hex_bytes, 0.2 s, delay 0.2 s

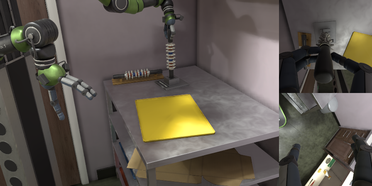R -226 356 772, 54 82 -18, 78 -57 -25, 126, tips 0 -75 146, 12 74 147, -12 74 147. L 153 357 1595, 0 100 0, 21 0 -98, 21, tips 0 19 128, 12 -19 130, -12 -19 130. Base. Camera 1435, -3 39 92, 100 7 0

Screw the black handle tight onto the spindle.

7FD7FC7FC8008008000008008008008008008008008008007FF7FE7FA802801257B7380083D8018007CB8008007D2801800800800
